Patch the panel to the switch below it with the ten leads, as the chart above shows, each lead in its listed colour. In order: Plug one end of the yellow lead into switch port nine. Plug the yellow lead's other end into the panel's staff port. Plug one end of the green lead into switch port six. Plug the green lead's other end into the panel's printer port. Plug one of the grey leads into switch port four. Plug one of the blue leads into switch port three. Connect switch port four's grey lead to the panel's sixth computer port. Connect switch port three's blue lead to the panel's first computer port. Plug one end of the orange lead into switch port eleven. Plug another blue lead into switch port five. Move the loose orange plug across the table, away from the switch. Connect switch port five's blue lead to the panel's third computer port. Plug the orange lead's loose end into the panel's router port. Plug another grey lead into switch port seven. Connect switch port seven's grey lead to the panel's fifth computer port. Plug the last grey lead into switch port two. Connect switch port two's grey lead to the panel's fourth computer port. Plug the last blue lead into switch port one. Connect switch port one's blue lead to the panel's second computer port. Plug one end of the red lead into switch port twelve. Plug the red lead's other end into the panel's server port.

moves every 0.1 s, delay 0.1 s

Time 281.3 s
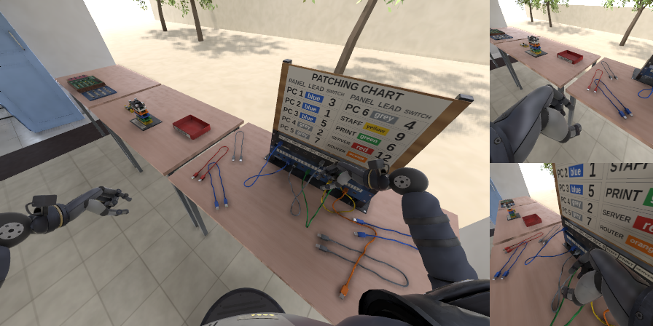C545 R561617346436577495492500600016t515525624i515569626m506543574r490540566l478539560e611611253 L398616308560577523536500407018t515476624i515431626m506456574r490459566l479461560e386602197 E488546

E407488
E442492
hold
hold
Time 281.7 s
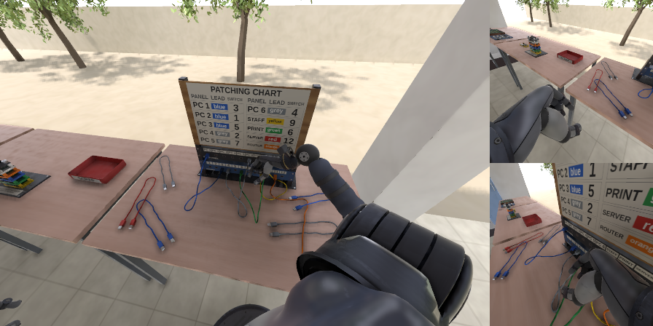C542 R505618360445577467449500586016t515525624i515569626m506543574r490540566l478539560e591612297 L375617255544577546573500431018t515476624i515431626m506456574r490459566l479461560e411603149 E462542

hold
hold
hold
hold
R514506499
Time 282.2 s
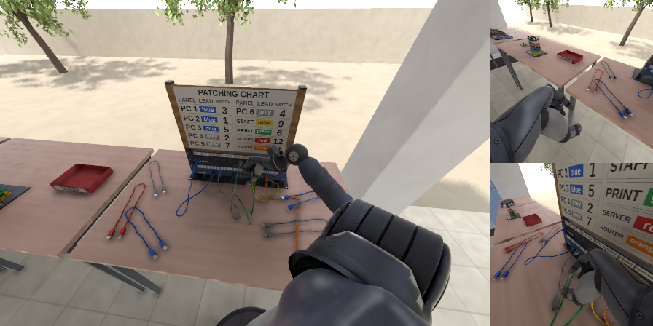C541 R500618360446577465446500584016t515525624i515569626m506543574r490540566l478539560e588613301 L374618250542577548575500434018t515476624i515431626m506456574r490459566l479461560e415603146 E460542

R528513497
R538517495
R543518495
R545520495499503501500
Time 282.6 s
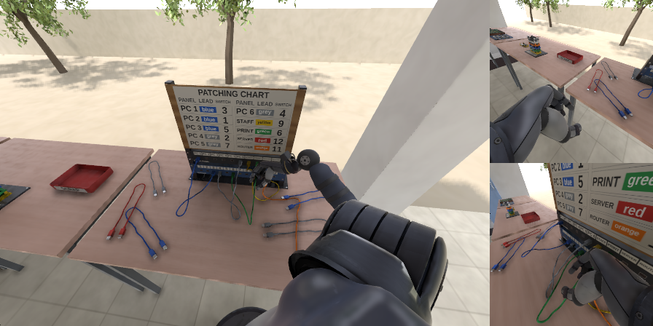C541 R512624359446577465446500584016t515525624i515569626m506543574r490540566l478539560e592613293 L374618250542577548575500434018t515476624i515431626m506456574r490459566l479461560e414603146 E460542

R545521494499506502500
R545521494499507502500
R545520494499507502500
R545521495499507502500
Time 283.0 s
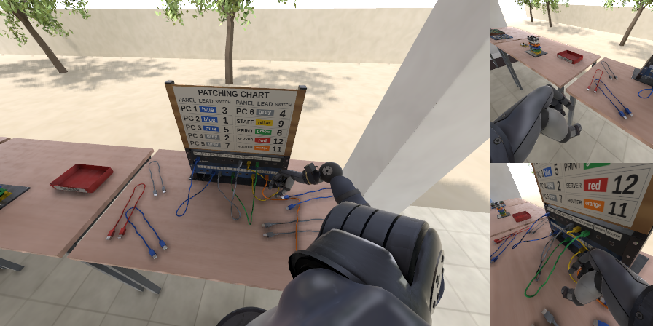C541 R532632357441574469454500589016t515525624i515569626m506543574r490540566l478539560e596614278 L374618250542577548575500434018t515476624i515431626m506456574r490459566l479461560e415603146 E460542

R544522496499507502500
R543524497499506501500
R540526498499505501500
R532529502
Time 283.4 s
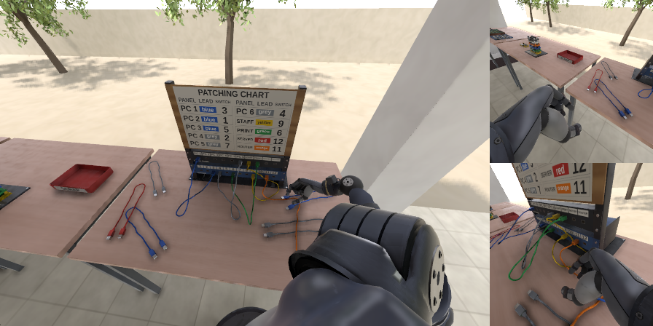C541 R551642355436572475463500593016t515525624i515569626m506543574r490540566l478539560e596614267 L374618250542577548575500434018t515476624i515431626m506456574r490459566l479461560e415603146 E460542

R523529506
R511523508
R502516507
R499508504
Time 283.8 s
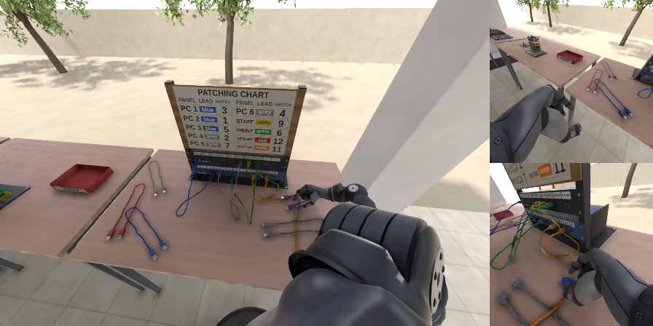C541 R559653358435572475464500593016t515525624i515569626m506543574r490540566l478539560e594615269 L374618250542577548575500434018t515476624i515431626m506456574r490459566l479461560e414603146 E460542

hold
hold
hold
R493509502
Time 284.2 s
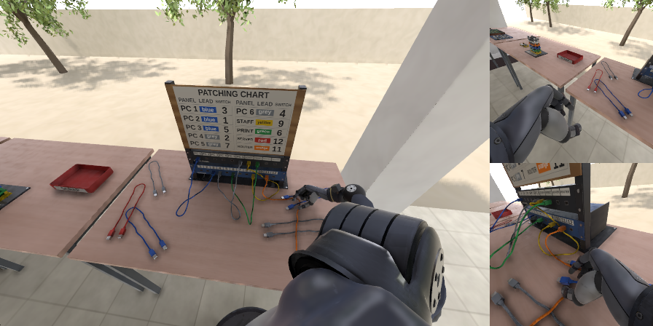C541 R559655358435572475464500593016t515525624i515569626m506543574r490540566l478539560e594616270 L374618250542577548575500434018t515476624i515431626m506456574r490459566l479461560e415603146 E460542

R486517504
R489518503
R495516500500499500500
R498510499
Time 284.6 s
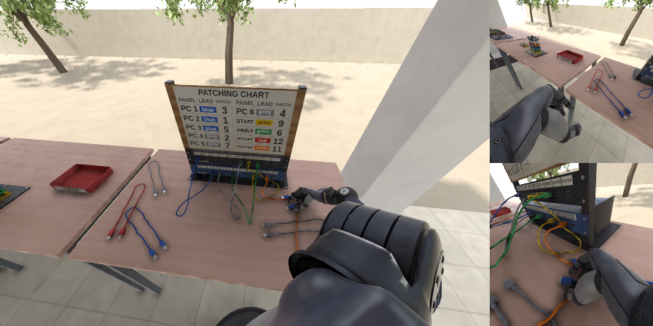C541 R555661359435572475464500593016t515525624i515569626m506543574r490540566l478539560e591618271 L374618250542577548575500434018t515476624i515431626m506456574r490459566l479461560e415603146 E460542

hold
hold
hold
R500501499t499505500i500494500
R501501499
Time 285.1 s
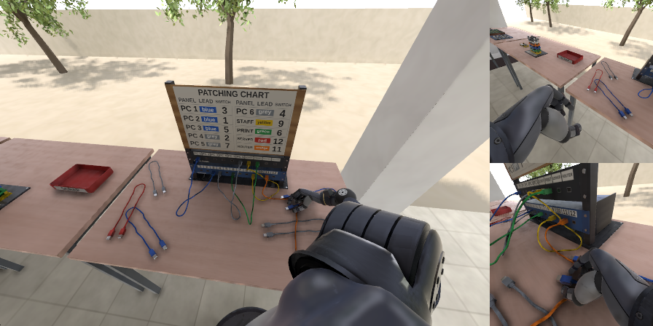C541 R555662359435572475463500593016t516525624i515569626m506543574r490540566l478539560e590618272 L374618250542577548575500434018t515476624i515431626m506456574r490459566l479461560e415603146 E460542

R501501499i500494500
Rt499505500i500493500
Ri500493500
Rt499504500i500492499
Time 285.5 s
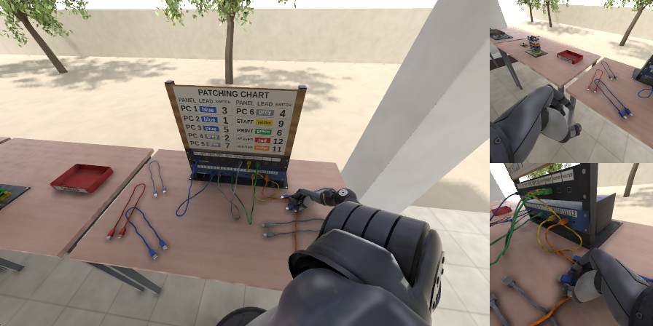C541 R555662359435572475463500593007t516530625i516562626m506543574r490540566l478539560e590618272 L374618250542577548575500434018t515476624i515431626m506456574r490459566l479461560e415603146 E460542

Rt499505500i501492499
R500501499t499506499i501492498
R500499498t500513496i502485495m500500497r500500497l501500498
R498490493t501521493i504477491
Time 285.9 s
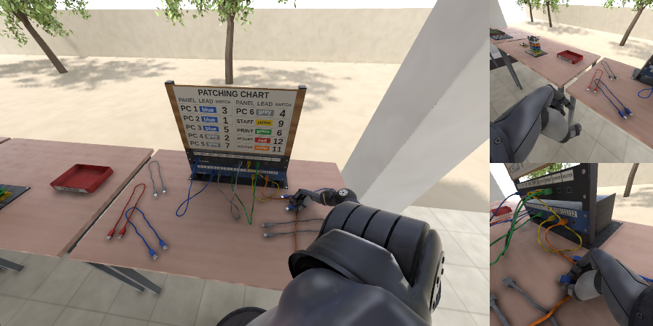C541 R555662359435572475463500593004t516532625i516558626m506543574r490540566l478539560e590618272 L374618250542577548575500434018t515476624i515431626m506456574r490459566l479461560e415603146 E460542

R494479487t501519493i504479492m500500497r500500497l501500497
R487468480t501513496i503486495m500500497r500500497l501500497
R479460477t501512497i501487496m500500497r500500497
R471460478t502514496i499485494m500500497r500500497l500500498
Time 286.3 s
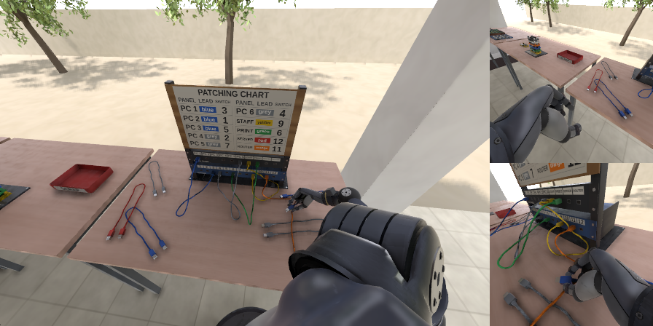C541 R551652352435572475464500593003t514532625i519557627m506544570r490540562l479539556e592617265 L374618250542577548575500434018t515476624i515431626m506456574r490459566l479461560e414603146 E460542

R464464480t502516495i501483493m500500497r500500497l500500498
R459468484t502518494i502481492m500500497l500500498
R456471488t503520494i503479492m500500497r500501497l500501498
R454475492t503522493i503478491m500500497l500501498
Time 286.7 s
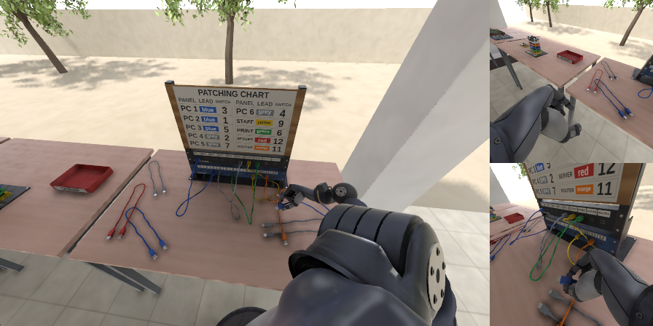C541 R535636344436572475464500593003t514532625i516557626m506544566r490540559l479540554e593615258 L374618250542577548575500434018t515476624i515431626m506456574r490459566l479461560e415603146 E460542

R451477495e491510514
R449479500t503522492m500501498r499501499l500501499e487513522
R449482504l500501499e485514530
R449483508t503519493i504481492m500501499r500501499e482514537
